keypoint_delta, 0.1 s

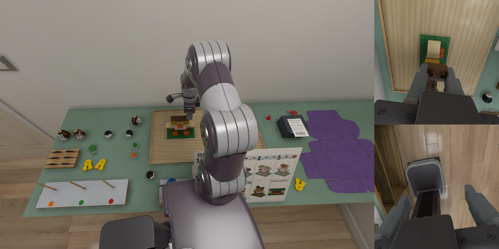R 388 626 -177, 0 100 0, 16 0 -99, 94. L 12 680 503, 1 100 1, -3 1 -100, 31. Base. Head 81 57. Camera 865, 0 84 55, 100 0 0

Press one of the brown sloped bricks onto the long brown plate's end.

R500500500500500501500500501 L484511507501500510495500490 B500500500 E499500
